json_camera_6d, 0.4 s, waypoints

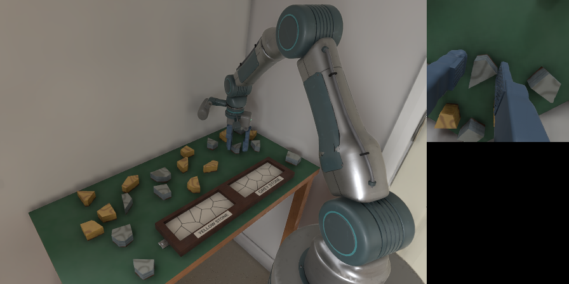R 69 14 1100, -6 83 56, -97 -18 17, 44. Base. Camera 643, 5 -83 -55
{"arm": {"position": [0.069, 0.014, 1.100], "rotation": [-0.246, 0.529, -0.812, -0.968, -0.184, 0.173], "gripper": 0.044}, "base": [0.000, 0.000, 0.000]}

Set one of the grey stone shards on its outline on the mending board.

{"arm": {"position": [0.069, 0.016, 1.101], "rotation": [-0.246, 0.530, -0.812, -0.968, -0.184, 0.173], "gripper": 0.025}, "base": [0.000, 0.000, 0.000]}
